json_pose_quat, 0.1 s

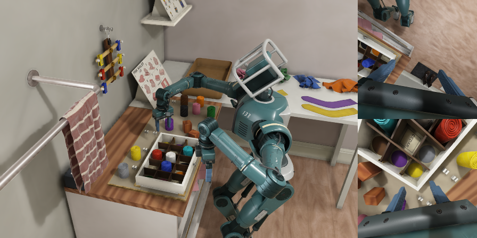R 500 -214 138, 0 0 -100, 88 47 0, 61. L 351 328 290, -1 -1 -100, 0 100 -1, 110. Base. Camera 561 1368 1210, -8 -84 -54, -100 9 0
{"right": {"position": [0.500, -0.214, 0.138], "rotation": [0.000, -0.515, -0.857, 0.000], "gripper": 0.061}, "left": {"position": [0.351, 0.328, 0.290], "rotation": [0.005, 0.000, -1.000, 0.004], "gripper": 0.110}, "base": [0.000, 0.000, 0.000]}

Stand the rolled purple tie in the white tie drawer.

{"right": {"position": [0.486, -0.267, 0.131], "rotation": [0.000, -0.553, -0.833, 0.000]}, "left": {"rotation": [0.005, 0.000, -1.000, 0.003]}}
